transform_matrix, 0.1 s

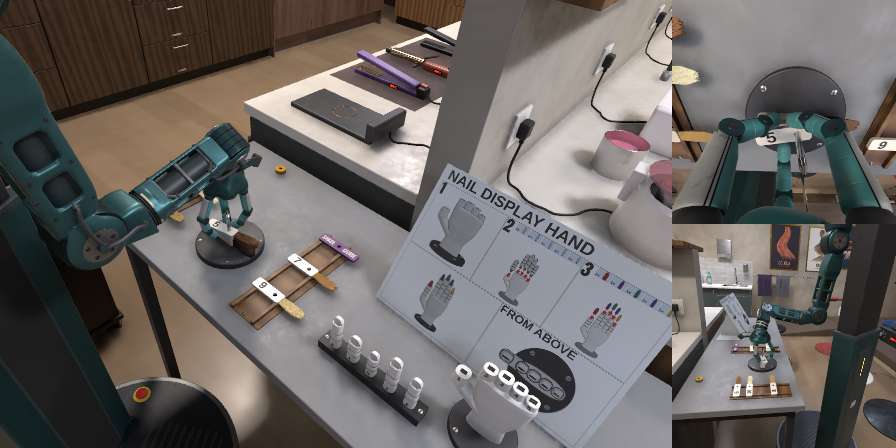R 188 324 48, 0 -1 -100, 52 -85 1, 28, tips 0 -13 152, 11 6 152, -36 21 154. Base. Camera 495 -368 701, -8 75 -66, 98 17 8
matrix: 0.851 0.525 -0.001 0.188 0.525 -0.851 -0.013 0.324 -0.008 0.011 -1.000 0.048; gripper: 0.028; thumb: 0.000 -0.013 0.152; index: 0.011 0.006 0.152; middle: -0.036 0.021 0.154
base: 0.000 0.000 0.000

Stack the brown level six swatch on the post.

matrix: 0.851 0.525 -0.002 0.188 0.525 -0.851 -0.014 0.324 -0.008 0.011 -1.000 0.048; gripper: 0.027; index: 0.012 0.007 0.152; middle: -0.032 0.019 0.153
